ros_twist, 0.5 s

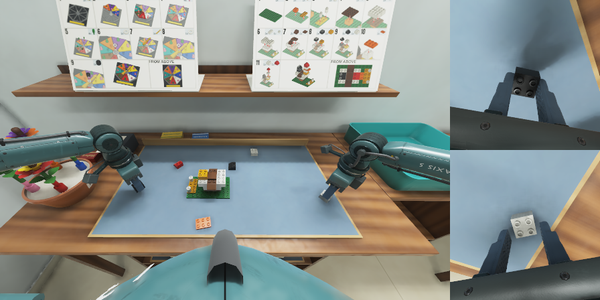R 407 -370 52, 0 -1 -100, 62 -79 1, 41. L 430 314 59, 1 0 -100, 68 73 0, 30. Base. Head 0 42. Camera 113 0 511, 74 0 -67, 0 -100 0

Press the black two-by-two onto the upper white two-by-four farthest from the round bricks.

right_twist: {linear: {x: 0.000, y: 0.000, z: 0.000}, angular: {x: 0.00, y: 0.00, z: 0.00}}
right_gripper: {position: 0.041}
left_twist: {linear: {x: 0.016, y: -0.223, z: 0.085}, angular: {x: 0.00, y: -0.01, z: -0.62}}
left_gripper: {position: 0.001}
cmd_vel: {linear: {x: 0.000, y: 0.000}, angular: {z: 0.000}}
head: {pan: 0.00, tilt: 0.00}
